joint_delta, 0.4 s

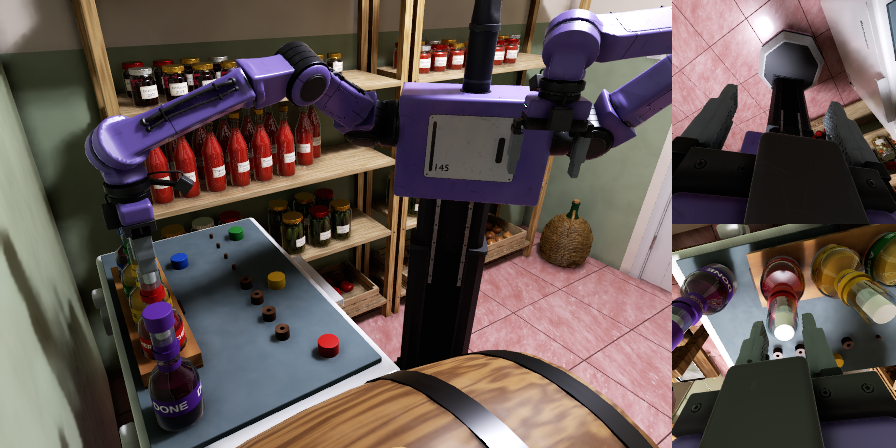R joints 126 16 -43 59 53 -86 26, 533 -576 1099, 0 0 -100, -75 -66 0, 38. L joints 155 39 65 122 -7 -103 101, 321 102 1239, 0 0 -100, 0 -100 0, 94. Torso joints 823. Base. Camera 1124 -124 1522, -87 -16 -47, -18 98 0

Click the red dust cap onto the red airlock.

R551457497562491499498505 L501503500502500500500500 B500500500
